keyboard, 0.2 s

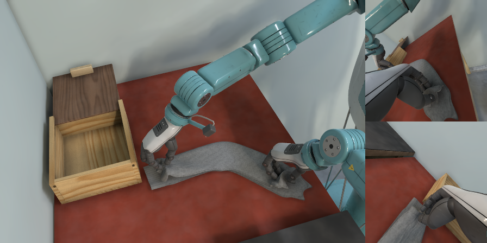R -112 709 543, 0 100 0, -94 0 -34, 9, tips 15 36 124, 21 58 125, 4 62 125. L 189 727 500, 0 100 0, 79 0 -61, 19, tips 15 -32 124, 22 -65 126, 4 -66 126. Base. Camera 1575, -6 72 69, 100 9 0

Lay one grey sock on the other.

R> r1 z25 thumb 0 -1 -1 index 0 7 -1 L> d3 s3 z26 thumb 0 1 -1 index -1 -3 -1 middle 0 0 -1
